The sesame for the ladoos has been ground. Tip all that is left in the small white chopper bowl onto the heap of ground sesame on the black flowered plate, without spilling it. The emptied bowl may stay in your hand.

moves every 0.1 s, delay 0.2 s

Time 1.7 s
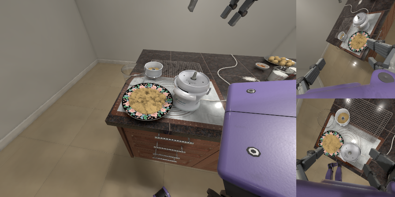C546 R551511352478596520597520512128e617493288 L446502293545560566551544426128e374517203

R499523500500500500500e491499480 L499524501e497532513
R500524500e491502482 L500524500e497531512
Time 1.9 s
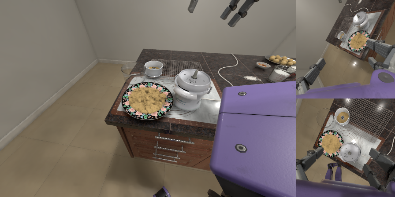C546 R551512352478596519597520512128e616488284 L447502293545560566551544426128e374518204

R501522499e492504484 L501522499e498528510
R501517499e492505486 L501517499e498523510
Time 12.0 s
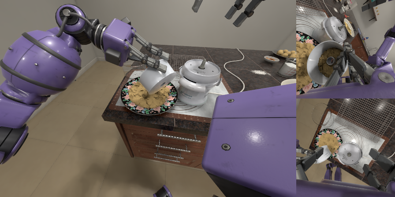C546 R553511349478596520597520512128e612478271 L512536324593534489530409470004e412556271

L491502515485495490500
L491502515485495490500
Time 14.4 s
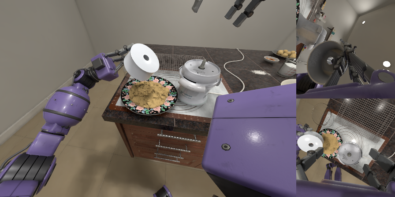C546 R553511349478596519597520512128e613478271 L488539351590459517460440569004e419585260

L502498499502501501500
L504495497504501503500
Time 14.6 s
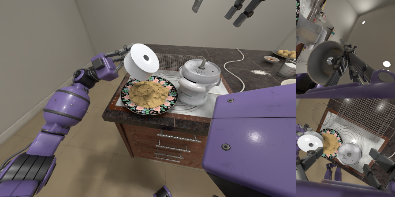C546 R553511349478596519597520512128e613478271 L488539351590459517460440569004e419585260

L507491494508501506500
L509489491512502508500
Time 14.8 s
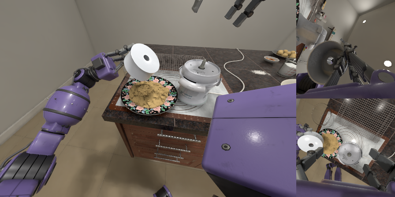C546 R553511349478596519597520512128e613478271 L488539350590460515461438568004e419585260

L510488489515502509500
L510489488515502510500
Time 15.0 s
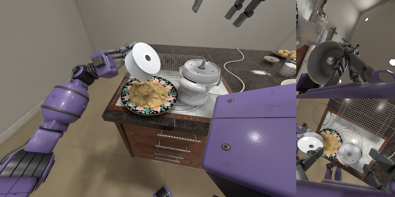C546 R553511349478596519597520512128e613478271 L490536349593464511465431564004e419583261

L510489488515502510500
L511490488515502510500
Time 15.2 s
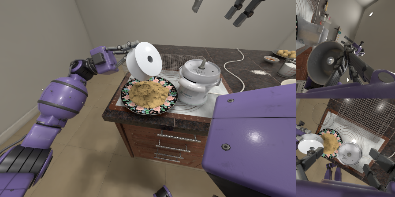C546 R553511349478596519597520512128e612478271 L492534346595470506472422555004e418580263

L511491488515501510500
L510492487515501510500
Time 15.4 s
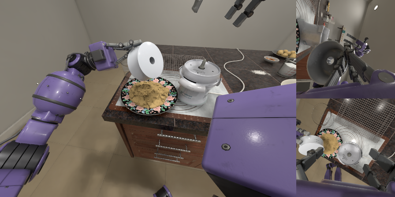C546 R553511349478596519597520512128e613478271 L494532344597477502479414546004e417576265

L510493487515502510500
L510494488514503510500
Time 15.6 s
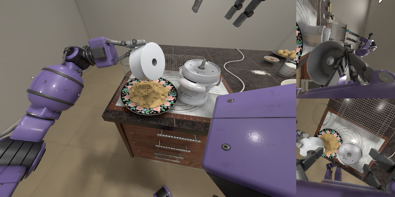C546 R553511349478596519597520512128e612478271 L497530341599485499486408536004e416573266

L511495488514503510500
L510497488515503510500
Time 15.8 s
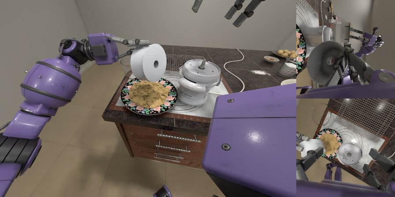C546 R553511349478596519597520512128e613478271 L499528338600493496494403525004e415569267

L510498488515503510500
L509498488514503511500
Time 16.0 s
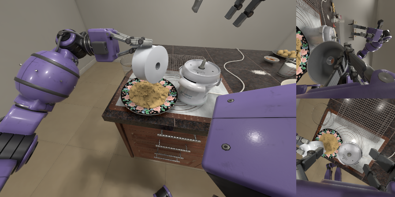C546 R553511349478596519597520512128e612478271 L502528335600501493502401514004e414565269

L509499488514504510500
L509499488514505510500
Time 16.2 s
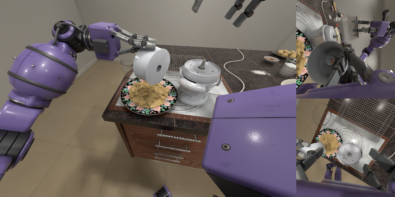C546 R553511349478596519597520512128e613478271 L504527333599510492510401503004e413562270

L509501488514505510500
L508502489515505510500
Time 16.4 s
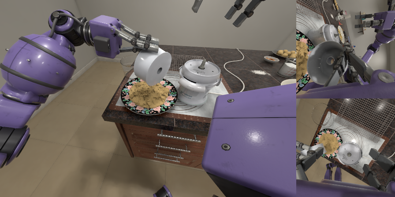C546 R553511349478596519597520512128e613478271 L506527330598519490518402491004e413558271

L507502489515505510500
L506503489514505509500
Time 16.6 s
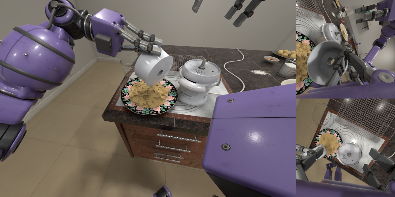C546 R553511349478596519597520512128e612478271 L508527327596528489525405480004e412555272

L506503489514505509500
L506504490515504510500
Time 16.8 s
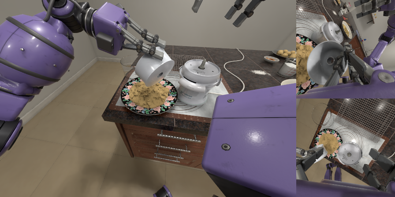C546 R553511349478596519597520512128e612478271 L509528325593536489531411468004e412552272

L506505490515504510500
L506506491515504509500
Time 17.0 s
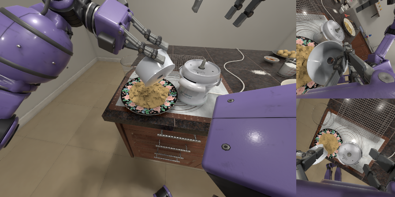C546 R553511349478596519597520512128e613478271 L510529323590544490536417457004e412549273

L505506492515503509500
L504506492515503510500
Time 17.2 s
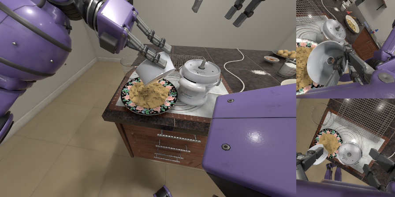C546 R553511349478596519597520512128e612478271 L512530321586551493540426446004e411546273

L504507492515503510500e500492501
L504508493515503509500e499493500
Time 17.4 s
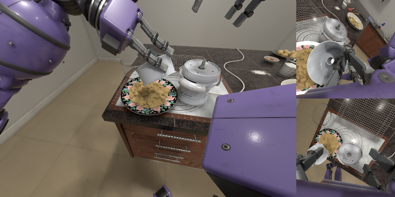C546 R553511349478596519597520512128e612478271 L513532319582558498544436437004e411544273

L503508494515504509500e497491499
L502508494515504510500e497490499
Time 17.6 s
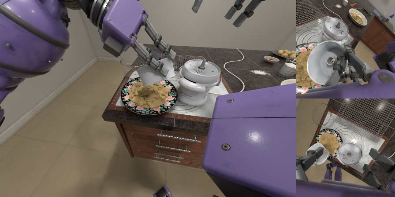C546 R553511349478596519597520512128e612478271 L514533317577564503547447429004e410542273

L502508495515503510500
L502509496515503509500
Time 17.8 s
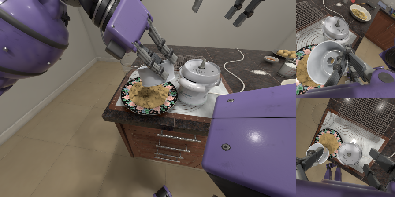C546 R553511349478596519597520512128e613478271 L514535316573568509548459422004e410539273

L501509497515503509500
L500508497515503510500
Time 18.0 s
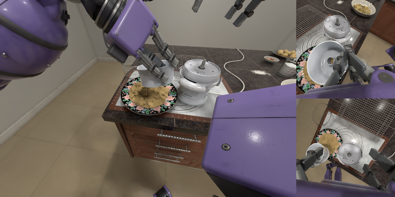C546 R553511349478596519597520512128e612478271 L515537315567572516549472417004e409537273

L499508498513503509500
L499507499511502507500
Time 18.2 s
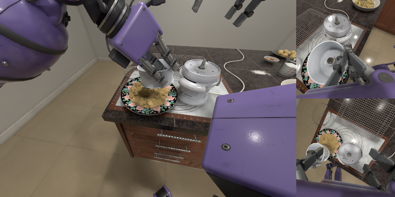C546 R553511349478596519597520512128e613478271 L515539314563574523548486414004e409536272

L499505500508502505500
L500502500505501503500
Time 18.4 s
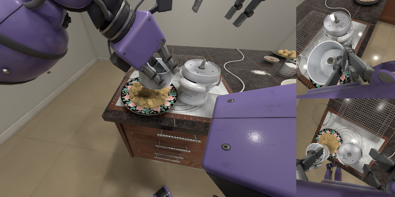C546 R553511349478596519597520512128e612478271 L515541314559576529547497412004e408534272

L500501500
L500500499501500501500
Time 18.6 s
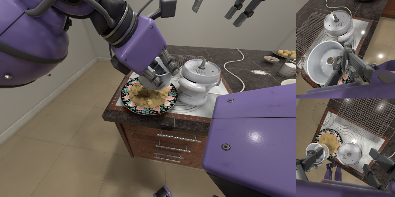C546 R553511349478596519597520512128e613478271 L515542314556576532546504411004e408533272

hold
hold
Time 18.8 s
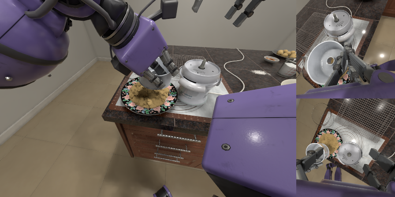C546 R553511349478596519597520512128e612478271 L515542314556576533546505411004e408533272

hold
hold
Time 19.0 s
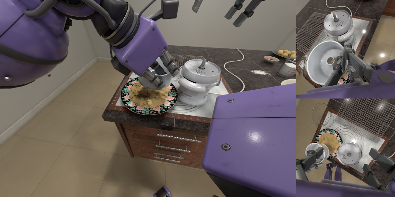C546 R553511349478596519597520512128e612478271 L515542314555576533546505411004e408532272

hold
hold
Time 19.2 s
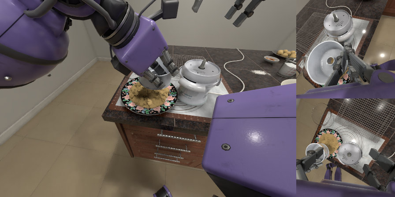C546 R553511349478596519597520512128e612478271 L515542314555576533546505411004e408533272

hold
hold
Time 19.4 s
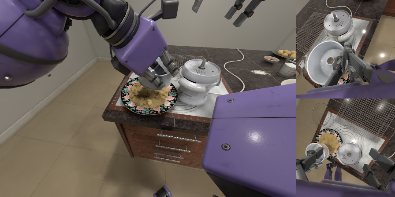C546 R553511349478596519597520512128e612478271 L515542314555576533546505411004e408533272

hold
hold
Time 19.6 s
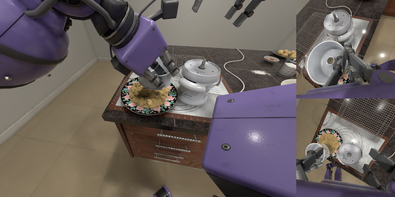C546 R553511349478596519597520512128e612478271 L515542314555576533546505411004e408533272

done
